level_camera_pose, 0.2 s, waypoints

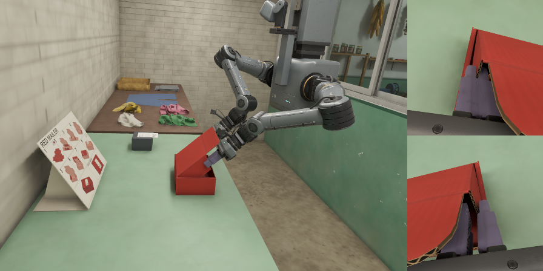R 33 492 1328, -74 67 -9, -9 4 100, 13. L 51 499 1104, -74 67 -9, -16 -4 99, 2. Base. Camera 643, 2 32 95, 100 -7 0
R508623582426567491491504600013 L513625526426567491484496599002 B500500500

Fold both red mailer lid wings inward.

R513619583426567491491504600013 L513625526426567491484496599000
